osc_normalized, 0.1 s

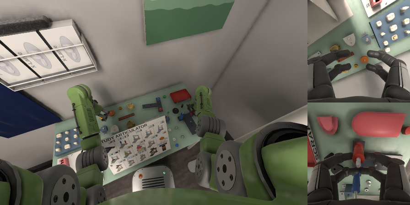R 524 -380 872, 0 0 -100, -94 -33 0, 20, tips 19 -18 130, 18 18 130, -18 8 126, -18 -8 126. L 477 297 1017, 0 0 -100, 26 97 0, 35, tips 18 25 131, 18 -26 130, -18 -26 130, -18 26 131. Base. Head -7 56. Camera 106 -9 1682, 56 -7 -83, -12 -99 0

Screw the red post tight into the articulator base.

[-0.012, -0.005, -0.003, 0.000, 0.000, 0.212, 0.67, 0.000, -0.008, 0.001, 0.000, 0.007, 0.001, 0.000, 0.008, 0.000, 0.000, -0.008, 0.000, 0.000, 0.000, 0.000, 0.000, 0.000, 0.000, 0.44, 0.000, 0.000, 0.000, 0.000, 0.000, 0.000, 0.000, 0.000, 0.000, 0.000, 0.000, 0.000, 0.000, 0.000, 0.000, 0.000, 0.000]
